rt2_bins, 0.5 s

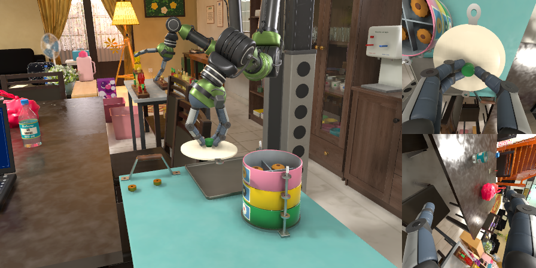R 475 -304 1087, 79 -17 -59, 58 -12 80, 126, tips 0 -75 146, 12 74 147, -12 74 147. L 454 608 1004, 0 0 -100, 100 -3 0, 14, tips 0 16 144, 12 -15 146, -12 -14 146. Base. Camera 696 1388 1288, -26 -91 -31, -96 28 -3

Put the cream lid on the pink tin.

0 128 128 128 128 128 128 0 128 128 128 128 128 128 128 128 128 57 166 147 128 128 120 255 128 128 128 128 128 128 128 128 128 128 128 128
